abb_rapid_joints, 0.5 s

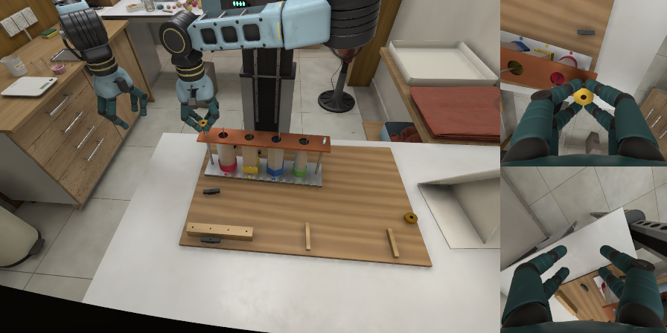R joints 74 90 -87 133 82 -82 -113, 336 -329 194, -1 0 -100, -91 41 1, 45, tips 19 -31 131, 19 31 131, -19 30 131, -19 -30 131. L joints 87 -6 -99 91 -94 82 23, 333 -124 188, 1 1 -100, 27 -96 0, 2, tips 19 9 130, 19 -9 130, -19 -9 130, -19 9 130. Torso joints 785. Base. Camera 816 97 608, -63 -14 -76, -16 99 -4
T_ROB_R: MoveAbsJ [74.5,90.1,-86.7,132.5,81.8,-81.5,-113.0], vmax, fine, tool0;
T_ROB_R: g_MoveTo 45.3;
T_ROB_R: Set_thumb [18.9,-30.8,130.9];
T_ROB_R: Set_index [18.6,30.7,130.8];
T_ROB_R: Set_middle [-18.6,30.4,130.8];
T_ROB_R: Set_ring [-18.6,-30.4,130.9];
T_ROB_L: MoveAbsJ [87.0,-6.2,-98.8,90.8,-93.9,81.9,23.0], vmax, fine, tool0;
T_ROB_L: g_MoveTo 2.0;
T_ROB_L: Set_thumb [18.7,9.1,130.3];
T_ROB_L: Set_index [18.6,-9.1,130.3];
T_ROB_L: Set_middle [-18.6,-9.1,130.4];
T_ROB_L: Set_ring [-18.6,8.7,130.0];
Set_torso [784.6];
Set_base [0.0,0.0,0.0];

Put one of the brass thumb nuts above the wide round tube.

T_ROB_R: g_MoveTo 45.1;
T_ROB_R: Set_thumb [18.9,-31.4,130.9];
T_ROB_R: Set_index [18.6,30.4,130.8];
T_ROB_R: Set_middle [-18.6,31.4,130.9];
T_ROB_R: Set_ring [-18.6,-30.8,131.0];
T_ROB_L: MoveAbsJ [85.5,-6.6,-100.6,89.8,-95.4,80.3,22.8], vmax, fine, tool0;
T_ROB_L: g_MoveTo 0.0;
T_ROB_L: Set_thumb [18.5,6.6,129.2];
T_ROB_L: Set_index [19.6,-3.1,128.3];
T_ROB_L: Set_middle [-17.6,-4.1,128.5];
T_ROB_L: Set_ring [-17.6,3.9,128.0];
Set_base [-0.1,0.1,0.0];
